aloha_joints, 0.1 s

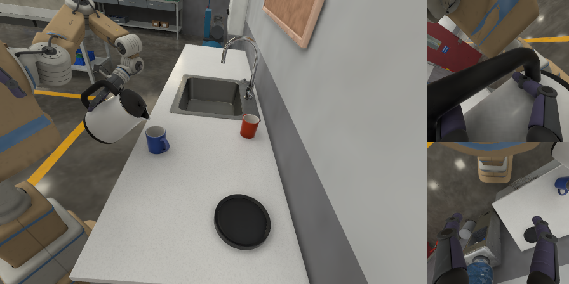R joints 162 -19 -132 59 15 95 156, 279 56 1333, 0 0 -100, 0 100 0, 126, tips 0 -74 146, 0 74 147. L joints 63 138 -88 130 -65 70 45, 42 349 1107, 9 -91 -41, -75 21 -62, 65, tips 0 35 145, 0 -46 146. Torso joints 556. Camera 730 37 1527, -37 67 -64, 83 56 10
[1.094, 2.403, -1.536, 2.266, -1.141, 1.224, 0.784, 0.51, 0.000, 0.035, 0.145, 0.000, -0.046, 0.146, 2.829, -0.338, -2.304, 1.022, 0.267, 1.659, 2.724, 1.00, 0.000, -0.074, 0.146, 0.000, 0.074, 0.147, 0.556]

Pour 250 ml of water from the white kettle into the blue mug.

[1.092, 2.415, -1.513, 2.280, -1.145, 1.219, 0.790, 0.99, 0.000, 0.077, 0.139, 0.000, -0.065, 0.141, 2.831, -0.336, -2.304, 1.027, 0.268, 1.657, 2.724, 1.00, 0.000, -0.074, 0.146, 0.000, 0.074, 0.147, 0.557]
